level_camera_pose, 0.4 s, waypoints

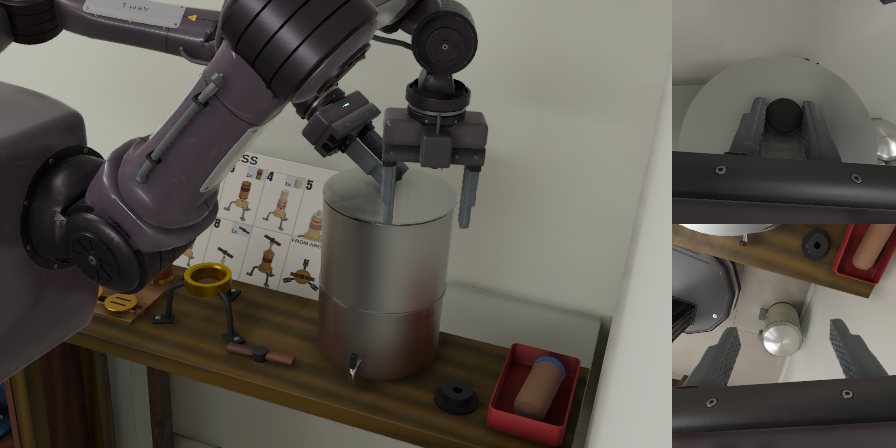R 121 444 891, 0 100 0, 100 0 -3, 77. L 92 469 1061, 71 56 -42, -51 0 -86, 29. Base. Camera 751, 2 46 89, 100 -4 0
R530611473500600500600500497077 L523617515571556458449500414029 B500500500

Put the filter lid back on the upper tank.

R530611473500600500600500496077 L523618515571556458449500414001
